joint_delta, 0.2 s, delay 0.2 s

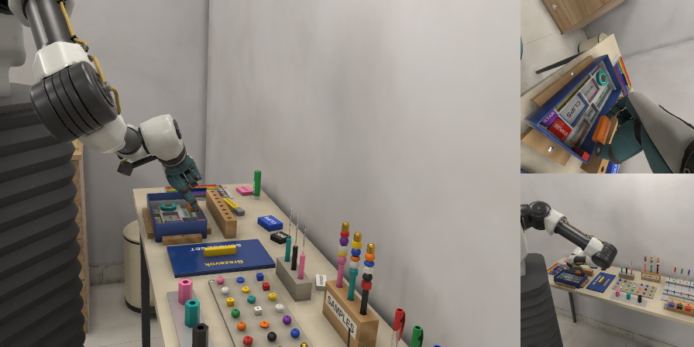R joints -48 45 125 8 -33 -15, 259 -365 71, 26 -42 -87, 71 69 -12, 29, tips 15 17 124, 15 77 125, 6 45 63, -10 42 56, -22 42 51. Torso joints 433. Base. Camera -676 -973 494, 87 40 -29, 43 -90 5

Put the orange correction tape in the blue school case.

R545399444540525340485t501511499i501489498m500500500r500500500l501499501 B500500500
